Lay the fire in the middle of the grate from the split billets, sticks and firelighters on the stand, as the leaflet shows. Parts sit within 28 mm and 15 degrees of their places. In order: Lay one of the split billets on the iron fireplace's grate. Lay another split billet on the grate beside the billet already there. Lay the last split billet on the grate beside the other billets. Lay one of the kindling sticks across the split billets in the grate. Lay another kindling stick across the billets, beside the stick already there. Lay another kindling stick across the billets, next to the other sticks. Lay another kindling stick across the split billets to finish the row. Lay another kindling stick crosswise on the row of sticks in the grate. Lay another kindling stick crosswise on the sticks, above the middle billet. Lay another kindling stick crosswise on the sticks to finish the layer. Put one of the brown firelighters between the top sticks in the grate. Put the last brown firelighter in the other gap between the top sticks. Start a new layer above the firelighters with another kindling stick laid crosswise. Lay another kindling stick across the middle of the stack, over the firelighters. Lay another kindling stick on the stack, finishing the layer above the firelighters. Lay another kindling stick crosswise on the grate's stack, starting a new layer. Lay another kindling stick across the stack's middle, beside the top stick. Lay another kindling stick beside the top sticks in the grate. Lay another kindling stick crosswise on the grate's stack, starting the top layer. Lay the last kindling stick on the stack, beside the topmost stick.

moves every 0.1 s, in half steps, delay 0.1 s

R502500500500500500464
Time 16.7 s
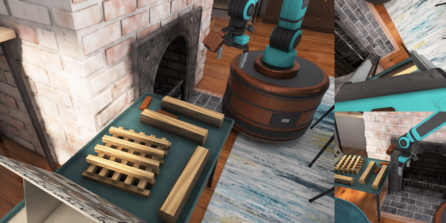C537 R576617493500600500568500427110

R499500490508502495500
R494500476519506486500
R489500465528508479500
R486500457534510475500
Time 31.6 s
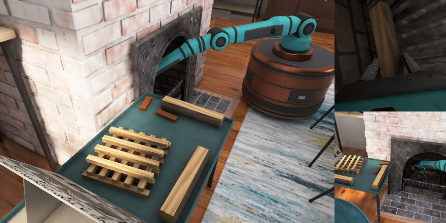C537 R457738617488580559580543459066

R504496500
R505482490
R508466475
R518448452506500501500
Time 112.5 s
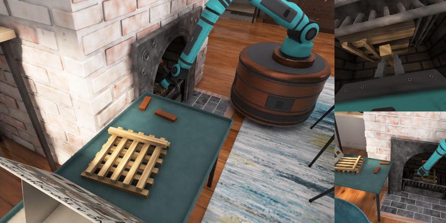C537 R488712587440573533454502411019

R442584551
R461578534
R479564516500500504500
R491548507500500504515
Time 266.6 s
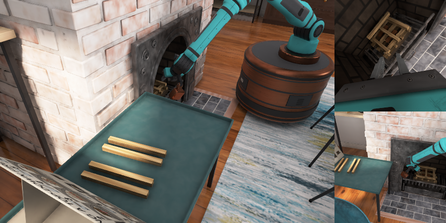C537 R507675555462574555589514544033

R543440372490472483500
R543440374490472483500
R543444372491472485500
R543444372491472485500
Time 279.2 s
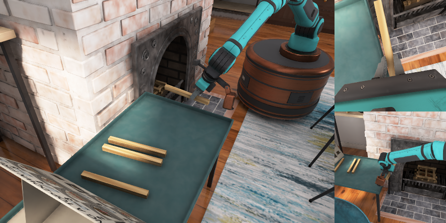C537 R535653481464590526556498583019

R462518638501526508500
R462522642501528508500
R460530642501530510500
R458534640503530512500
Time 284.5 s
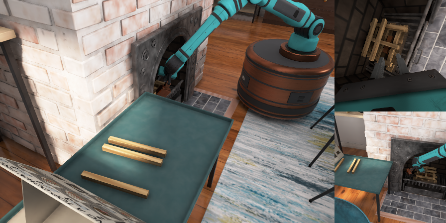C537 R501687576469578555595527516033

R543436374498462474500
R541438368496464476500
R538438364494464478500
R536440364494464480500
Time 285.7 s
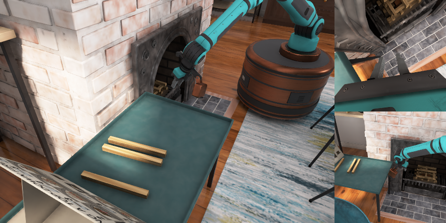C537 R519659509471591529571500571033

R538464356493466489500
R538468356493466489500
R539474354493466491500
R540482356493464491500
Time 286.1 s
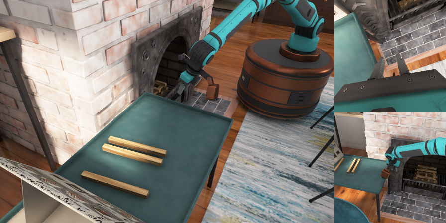C537 R525653485473594520556499583033

R541486354493464491500
R540494362493464491500
R539496374493468493500
R530500405495476494500
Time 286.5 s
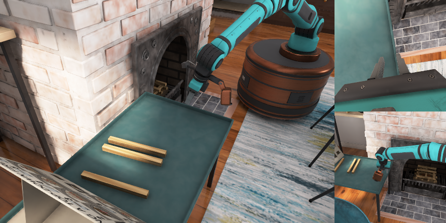C537 R532652462475596511537499593033

R519498444496486498500
hold
hold
hold
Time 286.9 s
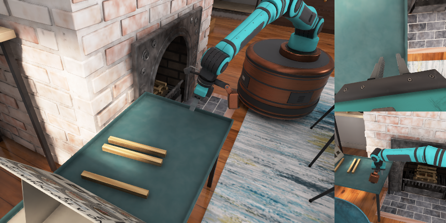C537 R534651455475597508532500595033

R504500500500500500500
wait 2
R502500502
B500496500
B501488500
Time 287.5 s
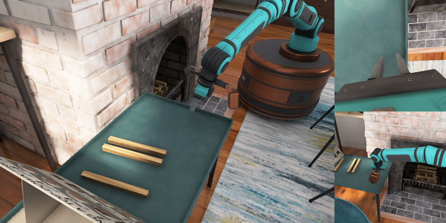C537 R534652454475597508532500595033

B501478500
B501469500
B501462500
B502457500
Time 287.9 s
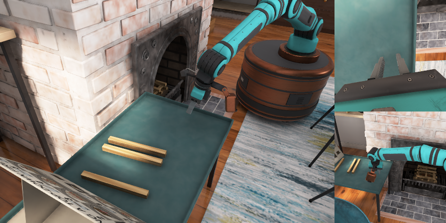C537 R528652446475597508532500595033

B502452500
B502448500
B502446500
B501445500
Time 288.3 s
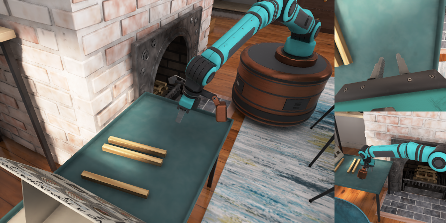C537 R516651429475597508531500595033

B500446499
B500450499
B501455499
B501460500
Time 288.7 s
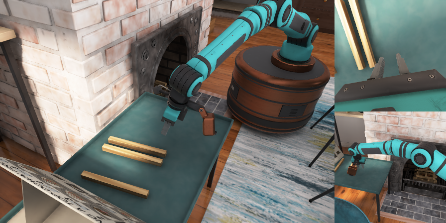C537 R501651412475597508532500595033

B502466500
B503475500
B503484500
B502493500
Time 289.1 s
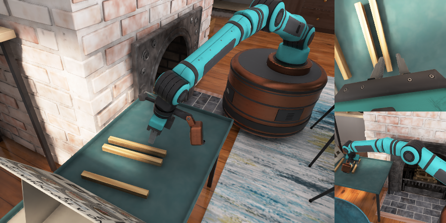C537 R493652402476597508532500595033

hold
hold
hold
hold
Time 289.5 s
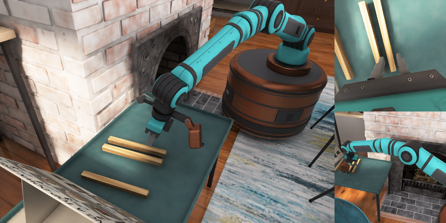C537 R492651401475597508532500595033

hold
hold
R498520500
R496540498500498500500
R496554498
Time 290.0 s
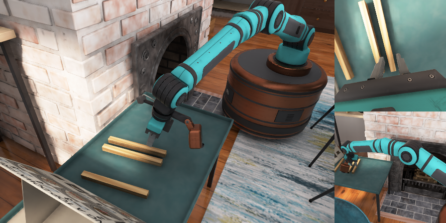C537 R492653401475597508532500595033

R498552498
R500542500
R500532500
hold
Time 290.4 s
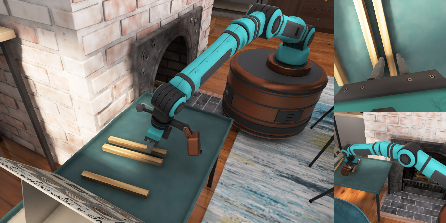C537 R491661400475597508531500595033

hold
hold
R502500502500500500477
hold
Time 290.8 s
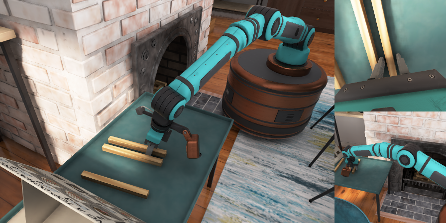C537 R491663400475597508531500595033

hold
R502500500
R502498500
R502482500
R502462504500502502500
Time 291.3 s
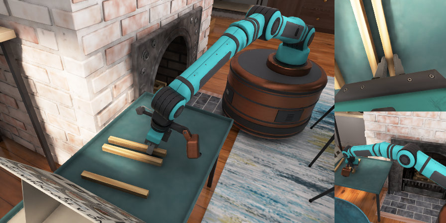C537 R491663400476597508531500595019

R506440518500506502500
R511430535502512502500
R518432565502522504500
R526444592505530506500
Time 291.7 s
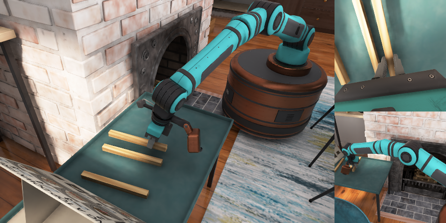C537 R492654404475596509535500594019

R534458617505538510500
R540472631503540512500
R542484639503542512500
R544492641501542512500
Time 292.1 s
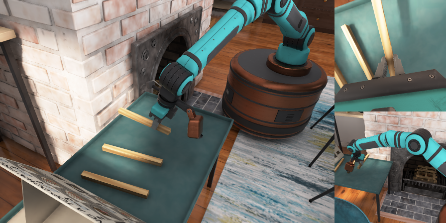C537 R497647423472595516554501584019

R546498640499540514500
R546502640499540514500
R546504640499538514500
R546506640499538514500
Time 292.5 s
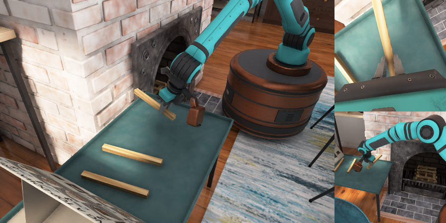C537 R504647446470593523572506570019

R546506640497536514500
R544506639497536516500
R539508627497532514500
R533508607497526512500
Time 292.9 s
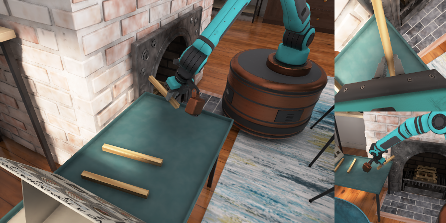C537 R511648470467590528584514553019

R522506572499518508500
hold
hold
R502502504500500500500
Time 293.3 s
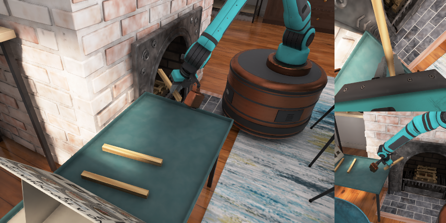C537 R514649481466589530588519544019

hold
R500500500
hold
R503502516500504502500
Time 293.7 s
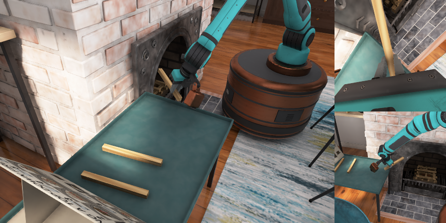C537 R514649481466589530588519544019

R510506545501510506500
R515510581499518508500
R518514609497522510500
R515518625497524512500
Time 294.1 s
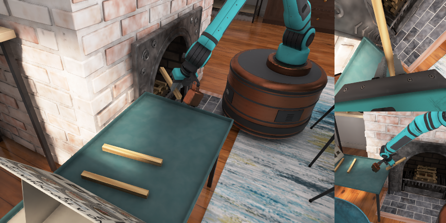C537 R515650490465588532590522539019

R512524633499524512500
R508530636499524514500
R504532636501524514500
R500538635501524514500
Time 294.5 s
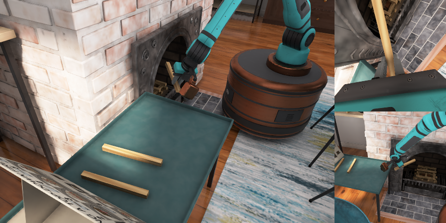C537 R517654512463586535592529525019

R498544633503522512500
R495552631503522512500
R493556627505522512500
R491562625507522513500
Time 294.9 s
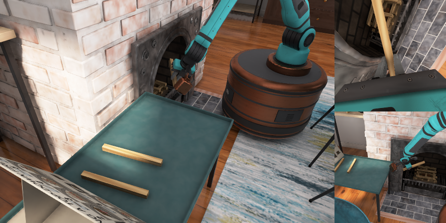C537 R516661534463583541593535513019

R487566624507522513500
R485572622507522513500
R482574618505522516500
R480576616506520518500
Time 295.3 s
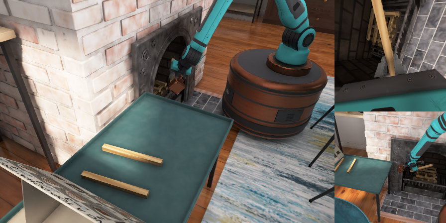C537 R513672555462579548591542503019

R476576615504520520500
R467578607502522522500
R454580598500524524500
R437582584498524526500
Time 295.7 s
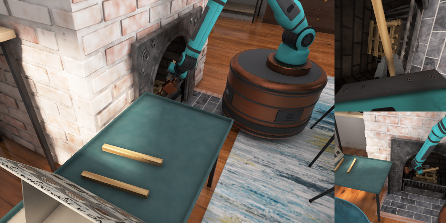C537 R509684573460574554585551492019

R421584565495524531500
R408584546489524531500
R400588531484522527500
R405582520484518521500
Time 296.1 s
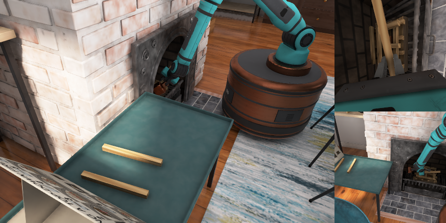C537 R496698584457570557574563477019

R419574515483512514500
R443560509487508507500
R464548505490504503500
R482534502494500503517
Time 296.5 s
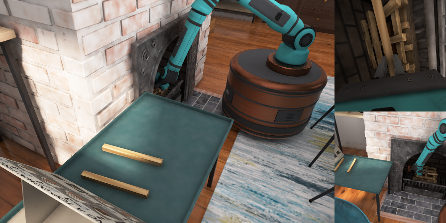C537 R483710587456572554567566466019

hold
hold
R500502498500500500500
R505494494
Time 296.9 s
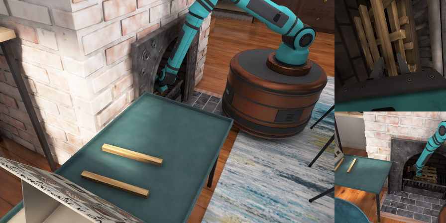C537 R482713587456573552567566465036

R513480485
R532462481
R557444487502502500500
R583436489504502500500
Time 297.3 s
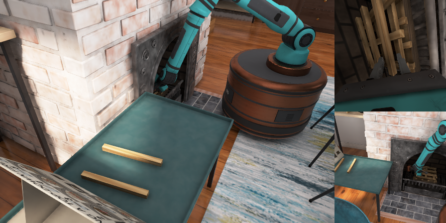C537 R485709585456573552567566465036

R603430483504502502500
R610436470502502502500
R605444463500502502500
R579460465
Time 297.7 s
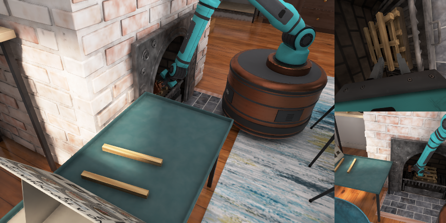C537 R501698582456572554566567465036

R548478476500500502500
hold
R506500495500500500500
hold
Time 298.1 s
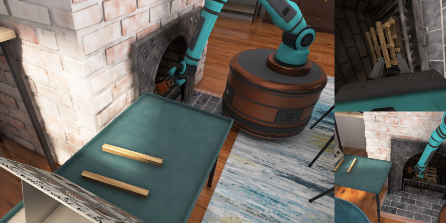C537 R509694578455571554565568465036

hold
R522488476498500502497
R542474450496502504497
R553456419493504509500
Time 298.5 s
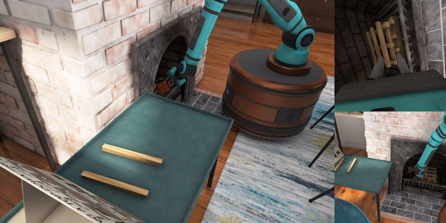C537 R511693576455571553565567465033

R549444399489506513500
R538436384485510515500
R525430375483512518500
R515428372482514520500
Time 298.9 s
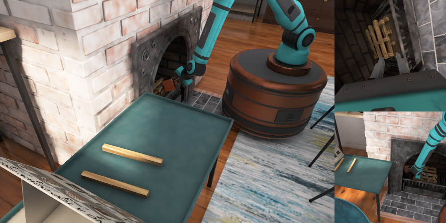C537 R518683560451571550558569458033

R509430369482514522500
R502430367480514522500
R498434368480514522500
R496436366480514520500
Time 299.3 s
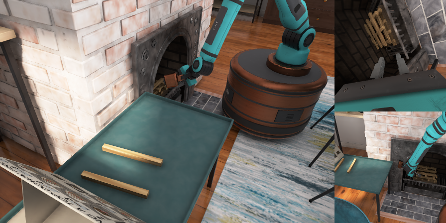C537 R520671538447571547546570446033

R494438366480514520500
R492440364480514520500
R490442362478514520500
R490446360478514520500
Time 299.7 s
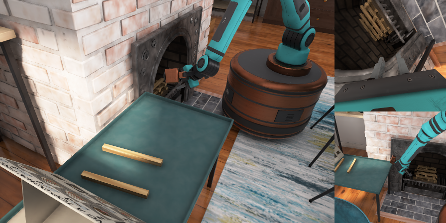C537 R519661516443570543533568434033

R488448361478514520500
R486454359477514518500
R484458359477516518500
R481466357477516516500
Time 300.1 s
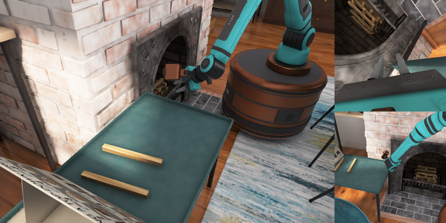C537 R517652492439569539519561423033

R479474355477516516500
R477484353477516514500
R477488351475518514500
R475494354475518512500
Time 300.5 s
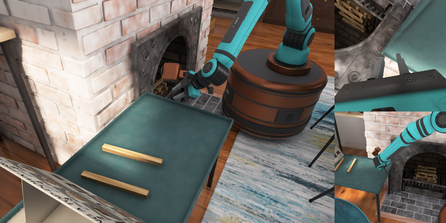C537 R513648468437568537506552415033

R473496354475518512500
R473498354475518512500
R471502354475518512500
R471502354473516512500
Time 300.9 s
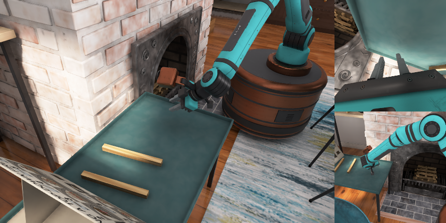C537 R509647444436569534493539408033

R469504356473516510500
R469506356473516510500
R469510354473516510500
R469514354473516510500
